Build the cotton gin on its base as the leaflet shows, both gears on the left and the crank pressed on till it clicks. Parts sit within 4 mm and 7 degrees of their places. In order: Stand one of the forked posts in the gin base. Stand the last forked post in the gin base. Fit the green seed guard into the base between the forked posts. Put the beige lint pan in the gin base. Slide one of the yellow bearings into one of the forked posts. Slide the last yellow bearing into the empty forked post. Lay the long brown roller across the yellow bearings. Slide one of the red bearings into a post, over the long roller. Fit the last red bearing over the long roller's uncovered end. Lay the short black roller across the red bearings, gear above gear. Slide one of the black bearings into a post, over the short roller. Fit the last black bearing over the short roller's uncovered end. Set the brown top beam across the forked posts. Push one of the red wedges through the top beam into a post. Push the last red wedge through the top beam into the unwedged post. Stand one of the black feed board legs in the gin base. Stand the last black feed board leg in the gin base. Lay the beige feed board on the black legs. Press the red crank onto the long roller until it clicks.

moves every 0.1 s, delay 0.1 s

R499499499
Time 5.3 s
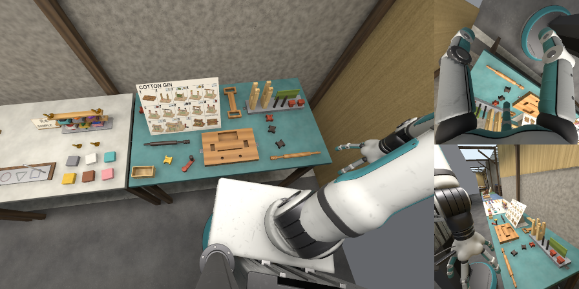C564 R645685318500600500401500516158t500410647i585472647m553573647r447573647l415472647e592542283

R496497505500502500500t500504500i496501500m498497500r502497500l504501500
R491494513500505500500t500507500i493502500m496494500r504494500l507502500
R482492527500509500500t500510500i491503500m494492500r506492500l509503500
R473493543500513500500t500510500i490503500m494492500r506492500l510503500
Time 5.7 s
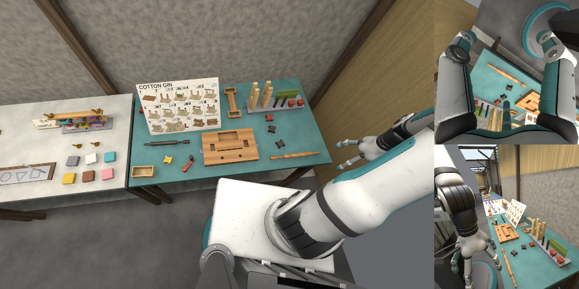C564 R642684322500600500402500521153t500416647i580474647m550568647r450568647l420474647e591542284

R467495552500516500500t500509500i490503500m494492500r506492500l510503500
R465496555500518500500t500506500i490504500m494491500r506491500l510504500
R465497555501518500500t500505500i490504500m494491500r506491500l510504500
R465499554501518500500t500505500i490504500m494491500r506491500l510504500
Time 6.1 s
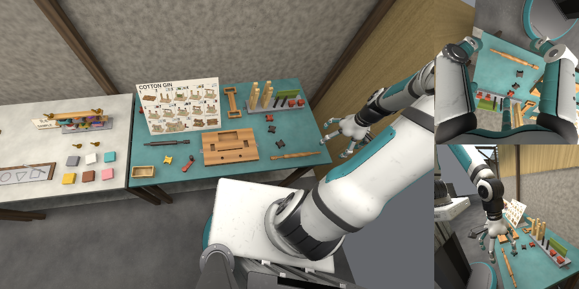C564 R630682342500600499409501542131t500426647i569477647m543559647r457559647l431477647e584542293

R465499555501518500500t500507500i490503500m493491500r507491500l510503500
R465500555501518501500t500507500i489503500m493491500r507491500l511503500
R465500554501519501500t500508500i489503500m493491500r507491500l511503500
R466500554501519500500t500508500i489503500m493491500r507491500l511503500
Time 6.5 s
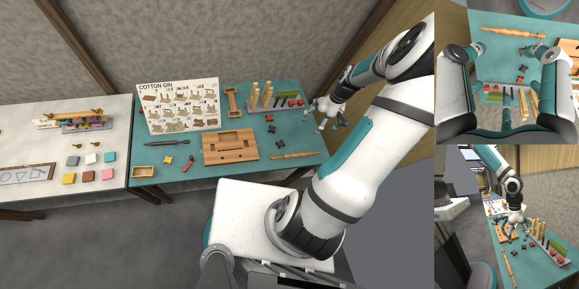C564 R612682370500600499427501568106t500434647i556482647m534547647r466547647l444482647e578547304

R466501555501518500500t500509500i489504500m493491500r507491500l511504500
R466502555501518500500t500509500i489504500m493491500r507491500l511504500
R466502554501518501500t500509500i489504500m493490500r507490500l511504500
R466502554501518501500t500510500i489504500m493490500r507490500l511504500
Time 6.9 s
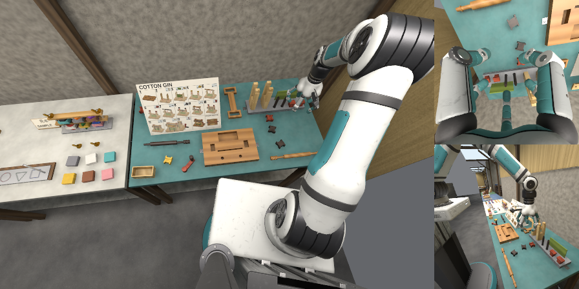C564 R597683395501600499449501586081t500445647i543486647m527537647r473537647l457486647e572555317

R466503554501518500500t500510500i488504500m493490500r507490500l512504500
R466504554501518500500t500511500i488504500m493490500r507490500l512504500
R469505549501516500500t500511499i489503499m493490499r507490499l511504499
R474506542501514500500t500511499i494502499m496495499r504495499l506502499
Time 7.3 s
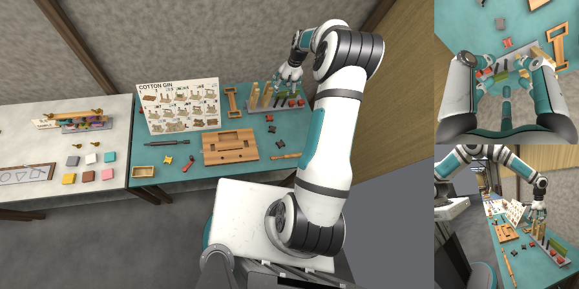C564 R582684419501600499474501597054t500458647i530491647m518526647r482526647l470491647e566570330

R482506530501511501500t500511500i495501500m497496500r503496500l505501500
R489505517501506501500t500511500m499498500r501498500
R496503508501503500500t500503499i493502498m496494498r504494498l507502498
R499501503t500513494i479507489m487482489r513482489l520507489
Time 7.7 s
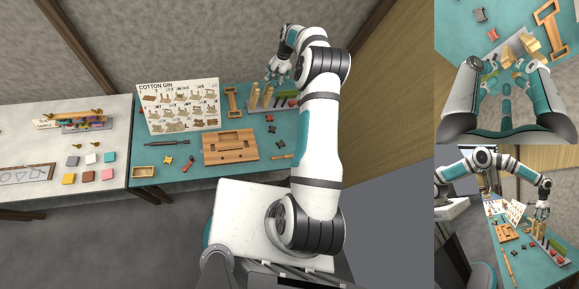C564 R574687431500600499487501599037t500471647i524492647m515521647r485521647l476492647e562584337

Rt500502500i501500500m500501500r500501500l499500500
Rt500502499i499501499m499499499r501499499l501500499
Rt500508497i493503496m495494496r505494496l508502496
Rt500499502i506498503m504505503r496505503l494498503
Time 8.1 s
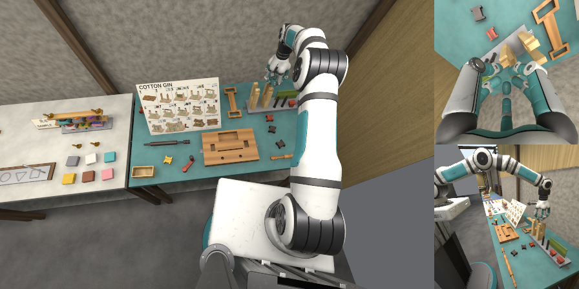C564 R574688432501600500488500599025t500475645i517495644m511515644r489515644l482494644e562586338

Rt500500501i501500501m501500501r499500501l500500501
Rt500495504i511496505m507509505r493509505l489497505
hold
R501498497l494498502
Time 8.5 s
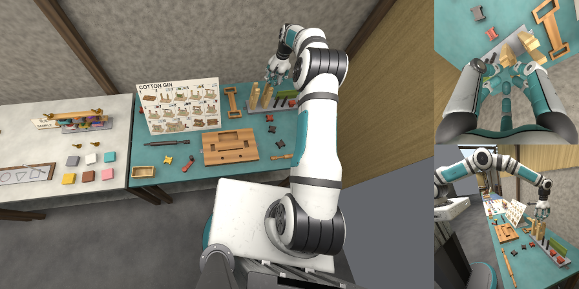C564 R574688432501600500488500599027t500476646i520494645m512516645r488516645l481494645e562585338

hold
hold
hold
R501509498
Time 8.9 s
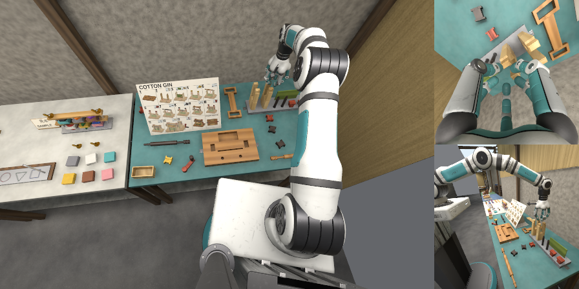C564 R574688431501600500488500599033t500475647i523492647m514519647r486519647l477492647e562585338

R502520497
R502527497r500501500
R501527498
R501521498
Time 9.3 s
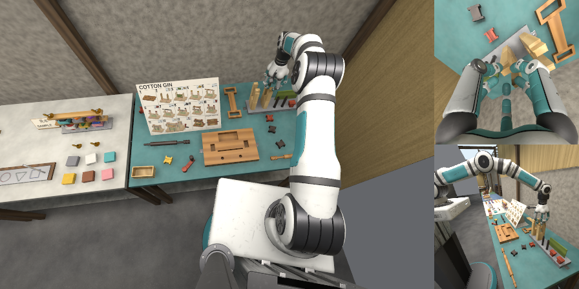C564 R574697431500600500488500599033t500475647i523492647m514520647r486520647l477492647e562589339

R501512498
R501505498
hold
hold
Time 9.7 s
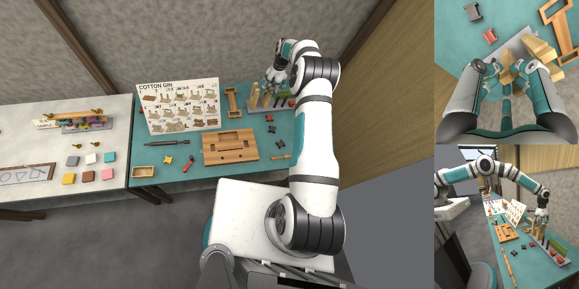C564 R574702431501600500488500599033t500475647i523492647m514520647r486520647l477492647e562593340

Rt500503500i498501500m499499500r501499500l502501500
Rt500506500i495502500m497496500r503496500l505502500
hold
Rt500506500i495501500m497496500r503496500l505502500
Rt500506500i495501500m497496500r503496500l505502500
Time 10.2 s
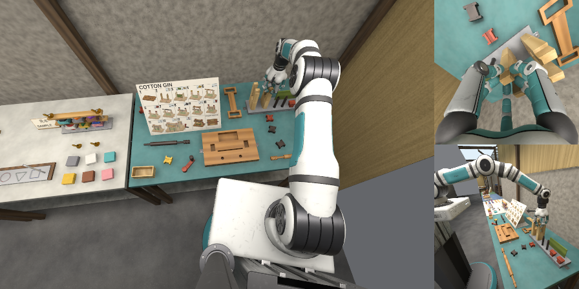C564 R574702431501600500488500599026t500480647i520494647m513517647r487518647l480494647e562593340

Rt500506500i499500500m497496500r503496500l501500500
Rt500506499m497496500r503495500
Rm499499499r500499499
Rt500510494i484505492m492488492r508488492l516505492
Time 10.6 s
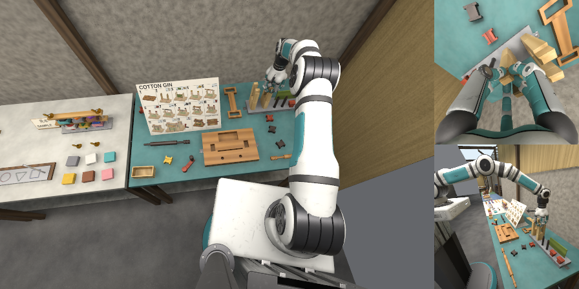C564 R574702431501600500488500599017t500486648i519494648m510514647r490514647l481494647e562593340

Rt500519487i471509481m484478481r515478481l529509481
Rt500526481i464512472m480471472r520471473l536511472
Ri465510473m482472474r517472475
Rt500524482m484472475
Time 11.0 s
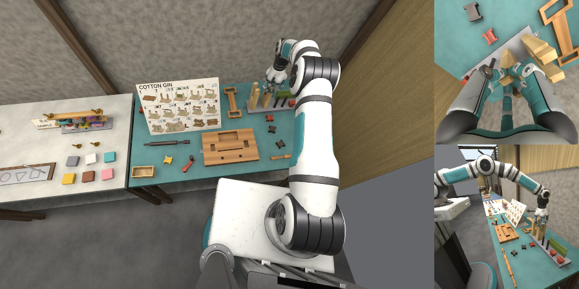C564 R574702431501600500488500599011t500488646i517496646m507513645r493513645l483496646e562593340

Rl535509473
Rr515473476
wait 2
R500498500m486472476
hold
Ri465509473m486471476r514472477
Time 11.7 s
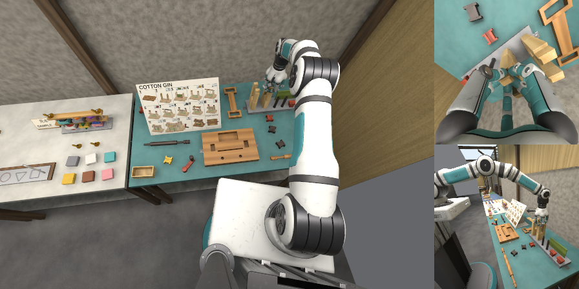C564 R574702431501600499488501599011t500487646i517496646m507512645r494512645l483496646e562593340

R501498499
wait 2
R501490499
R501481499
R501472499t500525482m487471476r513473477l535510472
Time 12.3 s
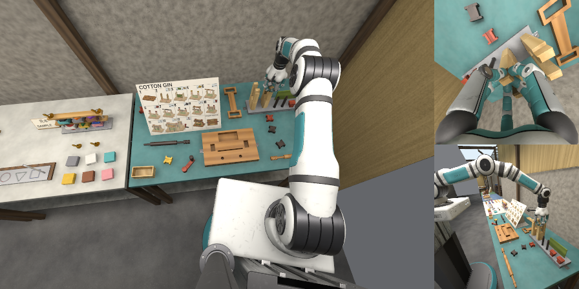C564 R574700431501600499488501599011t500487646i517495646m507512645r493512645l483495646e562592340

R500468498
R500473498i465509472m488471477r512473478
R501483499
R501493499
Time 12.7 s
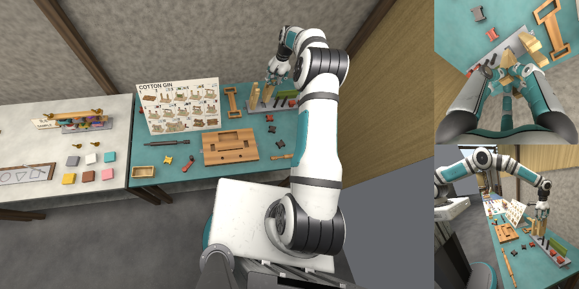C564 R574688431501600500488500599010t500487646i517495646m507512645r493512645l483495646e562585338

R501497499
hold
Rm489471478r511473479
R501497497
R501494490
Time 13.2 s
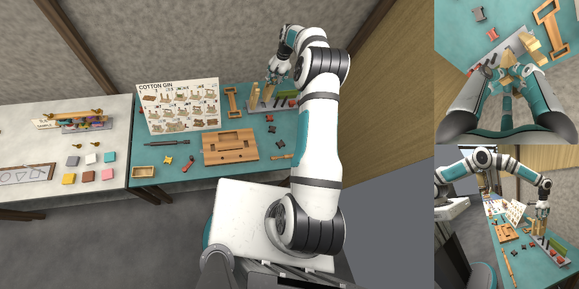C564 R574688431501600500488500599010t500487646i517495646m507512645r493512645l483495646e562584338

R501490481
R500489467
R498490455m490471477r510473479
R495492447
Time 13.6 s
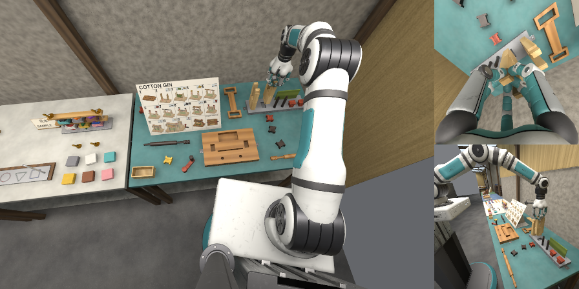C564 R574685425501600500488500599010t500487646i517495646m507511645r493512645l483495646e562574333

R491494443
R485497442
R479499443t500526481m491471478r509473480l536510471
R474501445
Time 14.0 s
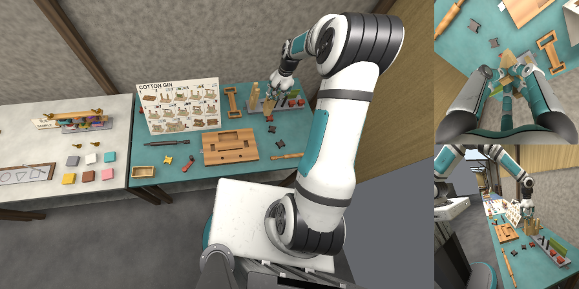C564 R570683399501600501488499599010t500487646i517495646m507511645r493512645l483495646e559555320

R471502447
R467505451
R463508455
R465511463500500501500m492471479r508473481
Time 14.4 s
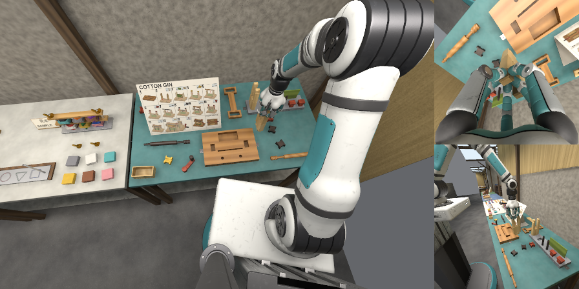C564 R556684376501600500488500599011t500487646i517495646m507511645r493512645l483495646e553545309

R471514471
R481514481
R491511491
R497506496
